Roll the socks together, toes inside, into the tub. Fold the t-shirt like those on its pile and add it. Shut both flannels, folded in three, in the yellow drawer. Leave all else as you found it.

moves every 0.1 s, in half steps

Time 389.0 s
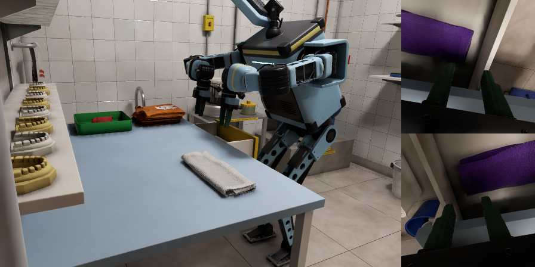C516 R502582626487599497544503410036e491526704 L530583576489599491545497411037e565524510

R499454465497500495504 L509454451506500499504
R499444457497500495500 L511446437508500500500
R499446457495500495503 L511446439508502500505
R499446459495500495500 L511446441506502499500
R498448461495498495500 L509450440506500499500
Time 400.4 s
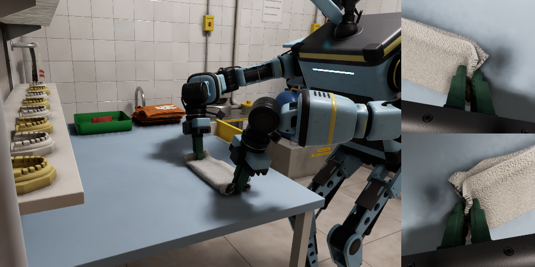C516 R503587479507595469542469415008e529532568 L528587432480595524541530414008e615530405

R500492498502496500500 L500496500498498498500
R502480500504492501500 L500486500
R504470501505492503500 L503476503497498497500
R507466504505498503500 L507466504493498496500e497472495
R509460504505500503500 L507460504492500498500
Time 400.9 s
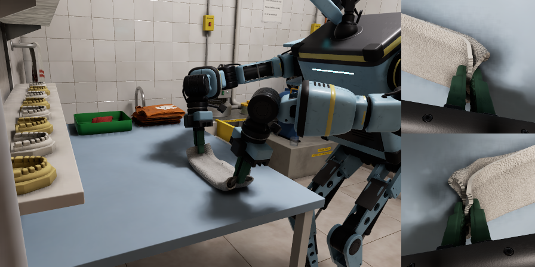C516 R504580480506596473546474415008e528529567 L529581433482596520543526414008e614526404

R509462506505500505500 L507462504492500498500
R507462504507500506500 L507462504493498496500
R507464504507500504500 L507464504493498496500
R506478501503500503500 L505478503
R502492500
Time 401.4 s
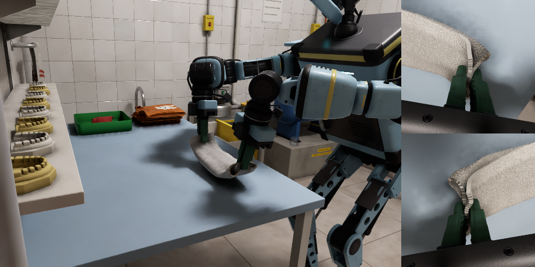C516 R506572481502597478547479414008e527524567 L531573433483597515544521413008e614520404

L500500500
hold
hold
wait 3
R523496515504500501500 L524496513496502499500
R547494530506500501500e494494536 L545492528495502497500
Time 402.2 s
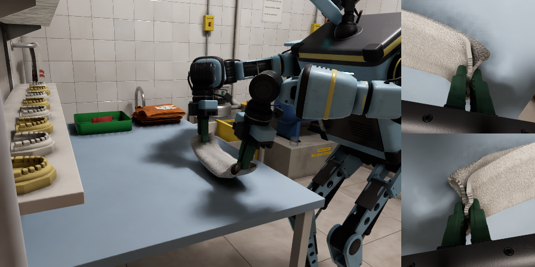C516 R508572481502598478547480414008e527524568 L532573435484598514544520412008e615520403

R555492538506500501500e494490540 L556490534495500497500
R556490536506502501500 L556490534495500495500
R554492534508502502500 L554492532495500495500
R554494534508500502500 L554492532495500495500
R555496538508500500500 L556496536495500495500
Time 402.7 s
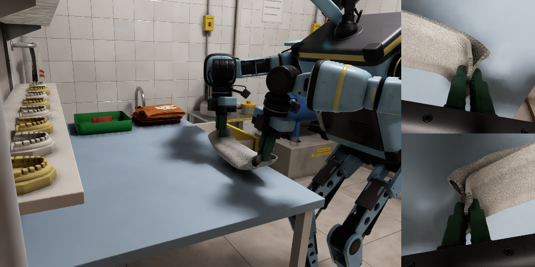C516 R523569491500599484546486412008e526522578 L547570444487599509544514411008e620518399

R556500545508500500500 L556500543495500495500
R556502545508500502500 L556504545495500493500
R556504545508500502500 L556504545495500493500
R556502545508500500500e499494522 L556504543495500493500
R556502545508500500500 L556504543495500495500e498494500
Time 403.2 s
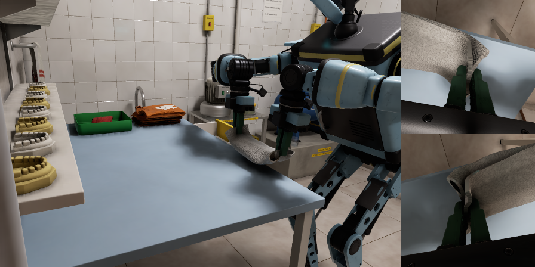C516 R538570503499600490546492412008e526522585 L562570455492600504545508411008e621519398

R556502545508502500500 L556504543495500495500
R551502540508502500500 L552502542495500495500
R531502525506500501500 L533502526
R510502508 L510500508
L500500500500500498500
